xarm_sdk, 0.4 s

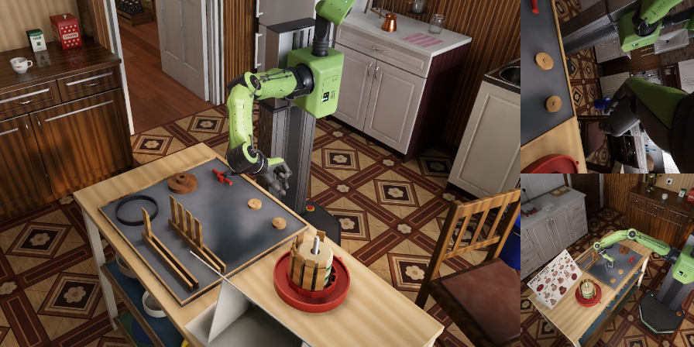R 443 -474 201, 46 37 -81, -59 81 4, 8, tips 16 30 124, 15 63 126, 7 44 74, -10 40 66. Base. Camera 1303 -1225 1093, -64 49 -59, 58 81 3
arm.set_servo_cartesian([443.3, -473.8, 200.5, 177.3, 36.1, -145.7])
arm.set_gripper_position(71)
arm.move_thumb(15.5, 30.5, 124.2)
arm.move_index(15.5, 63.1, 125.7)
arm.move_middle(6.7, 43.8, 73.9)
arm.move_ring(-9.9, 39.9, 66.0)
base.move(0.0, 0.0, 0.0)

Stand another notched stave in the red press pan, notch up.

arm.set_servo_cartesian([447.3, -474.3, 198.1, 177.2, 36.0, -145.8])
arm.set_gripper_position(72)
arm.move_thumb(15.4, 30.5, 124.2)
arm.move_index(15.4, 63.1, 125.6)
arm.move_middle(6.6, 44.0, 73.5)
arm.move_ring(-9.9, 39.9, 66.1)
base.move(98.1, 0.0, 0.0)
